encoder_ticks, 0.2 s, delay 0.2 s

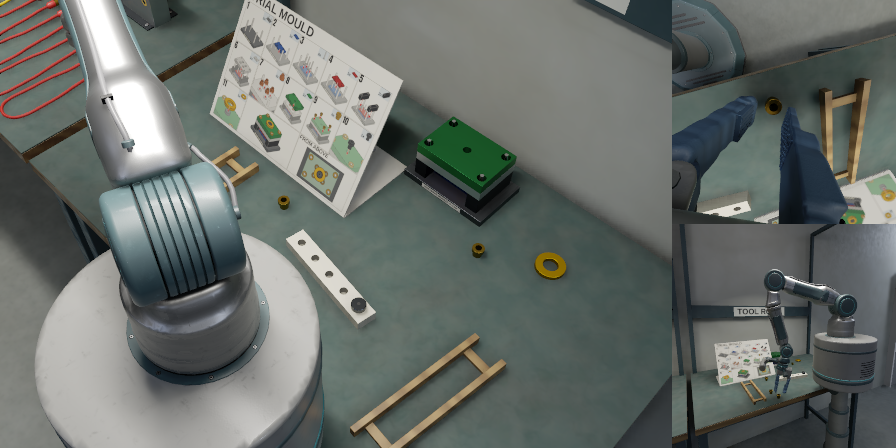R joints -69 67 129 4 -28 96, 173 347 51, 10 18 -98, 50 84 20, 35. Torso joints 438. Base. Camera -178 -449 1156, 43 44 -79, 71 -70 0
1264,2812,3518,2093,1728,3136,35,438,0,0,2048

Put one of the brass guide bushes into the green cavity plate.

1260,2845,3494,2093,1715,3134,35,438,0,0,2048
